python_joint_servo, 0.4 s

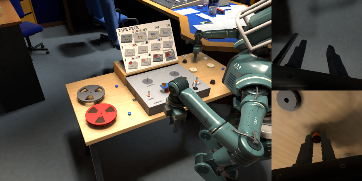R joints 81 92 -91 93 -90 81 -1, 355 -556 24, 0 0 -100, 3 -100 0, 17. L joints 82 84 -61 115 -82 109 -114, 350 399 179, 0 0 -100, -55 83 0, 41. Torso joints 268. Base. Camera 274 1056 838, 28 -76 -59, -94 -34 -2
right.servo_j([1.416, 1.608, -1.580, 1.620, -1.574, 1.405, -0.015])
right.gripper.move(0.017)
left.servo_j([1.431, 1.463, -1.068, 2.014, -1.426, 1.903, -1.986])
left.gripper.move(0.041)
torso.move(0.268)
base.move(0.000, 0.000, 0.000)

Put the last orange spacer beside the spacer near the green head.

right.servo_j([1.435, 1.630, -1.506, 1.866, -1.585, 1.500, 0.210])
right.gripper.move(0.001)
